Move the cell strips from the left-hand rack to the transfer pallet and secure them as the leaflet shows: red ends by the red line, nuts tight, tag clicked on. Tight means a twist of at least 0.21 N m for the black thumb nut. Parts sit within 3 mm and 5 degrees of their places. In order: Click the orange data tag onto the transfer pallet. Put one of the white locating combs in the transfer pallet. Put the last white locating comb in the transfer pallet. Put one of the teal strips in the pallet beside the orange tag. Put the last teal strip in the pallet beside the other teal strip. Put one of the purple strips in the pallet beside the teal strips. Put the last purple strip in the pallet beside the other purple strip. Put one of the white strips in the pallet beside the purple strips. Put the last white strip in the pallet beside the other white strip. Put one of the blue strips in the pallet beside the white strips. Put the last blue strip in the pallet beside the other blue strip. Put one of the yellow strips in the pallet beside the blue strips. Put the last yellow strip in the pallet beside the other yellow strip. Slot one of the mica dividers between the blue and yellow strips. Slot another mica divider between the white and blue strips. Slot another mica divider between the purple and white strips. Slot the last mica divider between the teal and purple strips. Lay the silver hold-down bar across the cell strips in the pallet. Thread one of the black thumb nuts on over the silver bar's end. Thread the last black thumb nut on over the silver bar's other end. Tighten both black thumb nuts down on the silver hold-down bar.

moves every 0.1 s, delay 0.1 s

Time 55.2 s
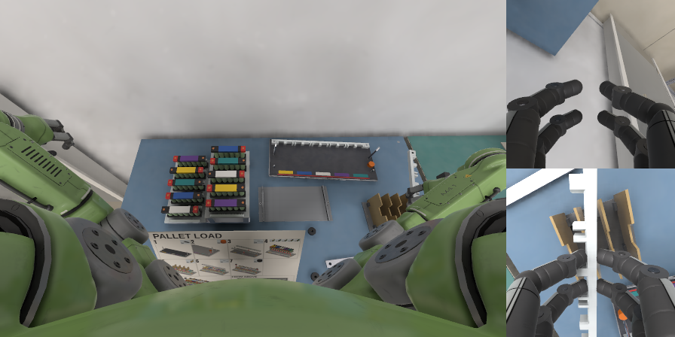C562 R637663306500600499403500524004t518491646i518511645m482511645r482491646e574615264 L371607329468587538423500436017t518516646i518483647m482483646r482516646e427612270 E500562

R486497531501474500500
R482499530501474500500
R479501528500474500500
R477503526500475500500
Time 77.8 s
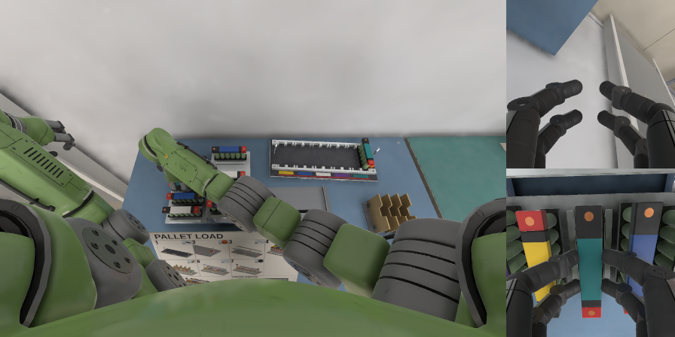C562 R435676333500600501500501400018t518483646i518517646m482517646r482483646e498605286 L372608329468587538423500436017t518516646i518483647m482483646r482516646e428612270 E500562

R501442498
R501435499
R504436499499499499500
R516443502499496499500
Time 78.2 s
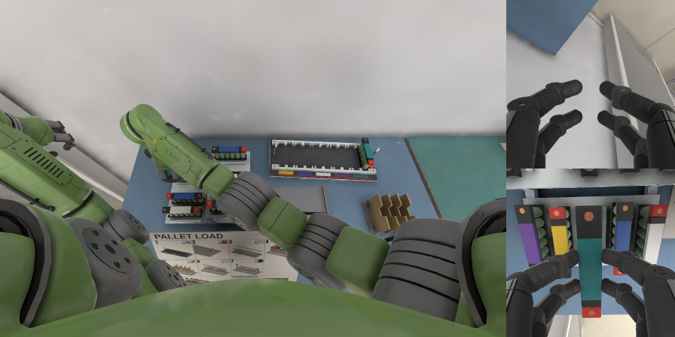C562 R435653333499600501500501400018t518483646i518517646m482517646r482483646e498598286 L372608329468587538423500436017t518516646i518483647m482483646r482516646e428612270 E500562

R532453505499493499500
R548473509499489499500
R559490512499486499500
R564500512498485499500
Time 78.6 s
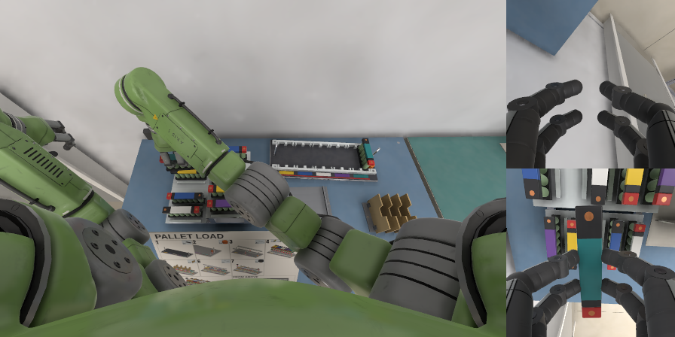C562 R448634336499600501510501401018t518483646i518517646m482517646r482483646e505591286 L372609329468587538423500436017t518516646i518483647m482483646r482516646e429612270 E500562

R564502512498485499500
R564503513499485498500
R563504512499485498500
R563505512499485498500e529505496
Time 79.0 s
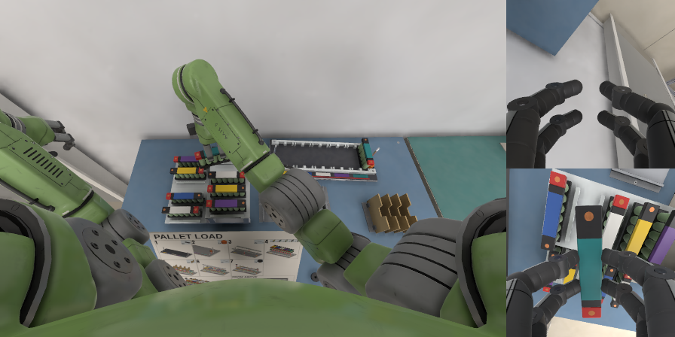C562 R474634341499600499532500405018t518483646i518517646m482517646r482483646e521592283 L371608329468587538423500436017t518516646i518483647m482483646r482516646e427612270 E500562

R563506512499484498500
R563507512499484499500
R564508513499485499500
R563510512499486498500
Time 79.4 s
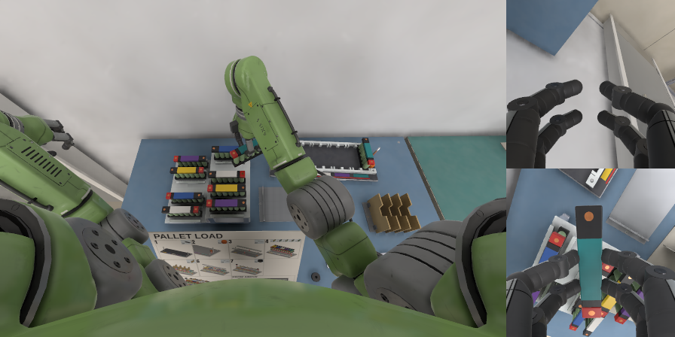C562 R501637347500600498553498415018t518483646i518517646m482517646r482483646e534593280 L371608329468587538423500436017t518516646i518483647m482483646r482516646e428612270 E500562

R562510512500485498500
R562512512500485499500
R562513512499486499500
R561515512499486498500
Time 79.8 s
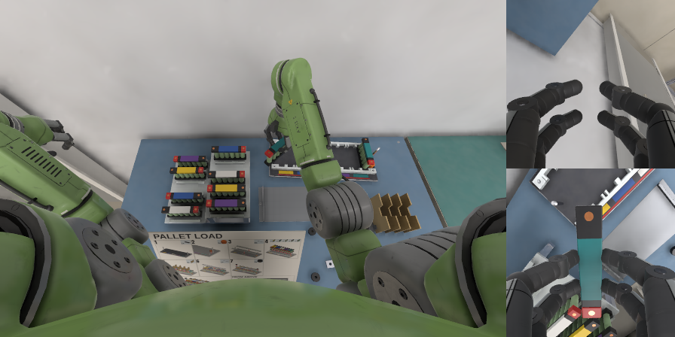C562 R527642352502600498571497429018t518483646i518517646m482517646r482483646e542596280 L371608329468587538423500436017t518516646i518483647m482483646r482516646e427612270 E500562

R561516512500485498500
R560517511500485499500
R559518511500486499500
R559519512501486499500
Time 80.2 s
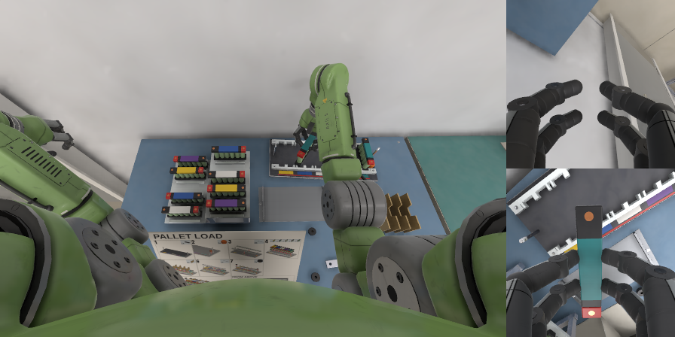C562 R554649358503600496584495447018t518483646i518517646m482517646r482483646e550597283 L371608329468587538423500436017t518516646i518483647m482483646r482516646e427612270 E500562

R559520512501486499500
R559520511501486498500
R559521511501486498500
R558521511501486499500
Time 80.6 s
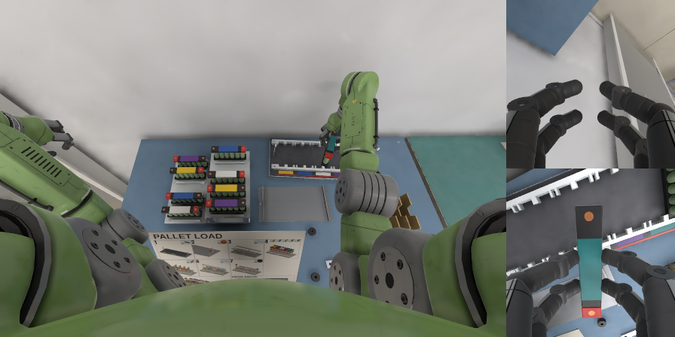C562 R579659363505600497594495465018t518483646i518517646m482517646r482483646e559599289 L371608329468587538423500436017t518516646i518483647m482483646r482516646e427612270 E500562

R557521511501486499500
R554521511501487499500t501517492i499475488m499474488r499527488
R548519510501488499500
R534517506501492498500
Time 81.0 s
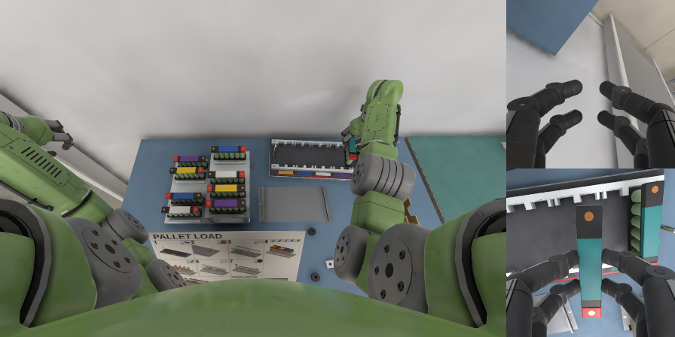C562 R603669368506600498599494485018t518483646i518517646m482517646r482483646e570599298 L371608329468587538423500436017t518516646i518483647m482483646r482516646e427612270 E500562

R519514503502495498500
R508507501
hold
R499498499
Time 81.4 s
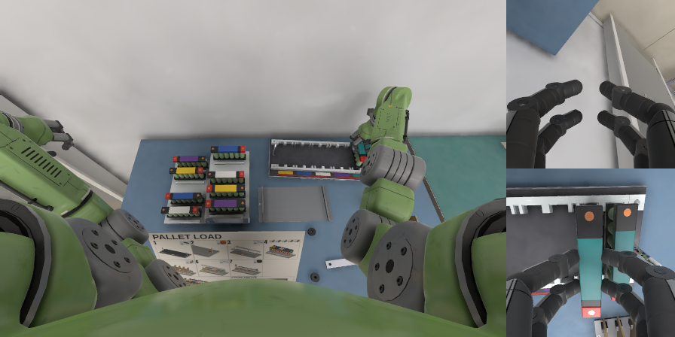C562 R614676370507600499600493494018t519483646i518517646m482517646r482483646e576599302 L371607328468587538423500436017t518516646i518483647m482483646r482516646e426612270 E500562

Re500514500
Re500512501
hold
hold
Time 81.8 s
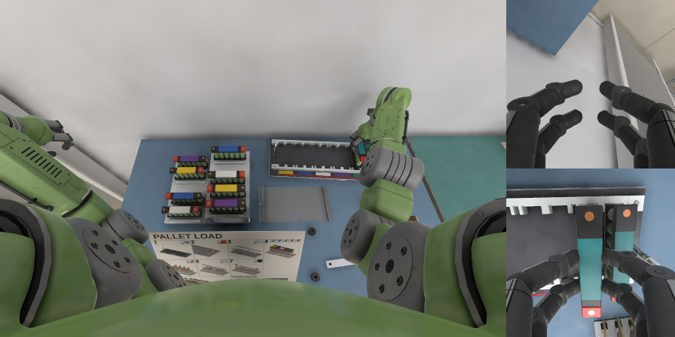C562 R614676370507600500600493494018t519483646i518517646m482517646r482483646e576600302 L371608329468587538423500436017t518516646i518483647m482483646r482516646e427612270 E500562

hold
R498498498500500500500
hold
hold
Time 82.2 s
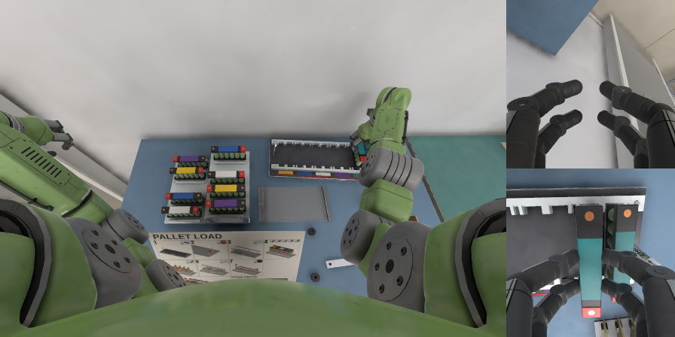C562 R614676370507600500600493494018t519483646i518517646m482517646r482483646e576600302 L371608329468587538423500436017t518516646i518483647m482483646r482516646e427612270 E500562

R499499499
hold
hold
R500499498
R500501498
